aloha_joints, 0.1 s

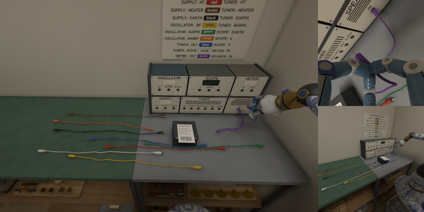R joints 94 57 95 92 132 -55 -15, 552 -282 173, 62 12 -78, -76 -18 -63, 1, tips 0 -8 130, 8 2 134, -8 2 133. Torso joints 383. Base. Head 1 39. Camera 25 153 619, 78 2 -63, 2 -100 0
[1.645, 0.989, 1.655, 1.600, 2.310, -0.962, -0.269, 0.00, 0.000, -0.008, 0.130, 0.008, 0.002, 0.134, -0.008, 0.002, 0.133, 0.383, 0.000, 0.000, 0.000, 0.020, 0.680]

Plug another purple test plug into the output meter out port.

[1.564, 0.982, 1.579, 1.437, 2.283, -0.976, -0.226, 0.04, 0.000, 0.003, 0.122, -0.014, -0.008, 0.114, 0.013, -0.008, 0.114, 0.383, 0.000, 0.000, 0.000, 0.020, 0.682]
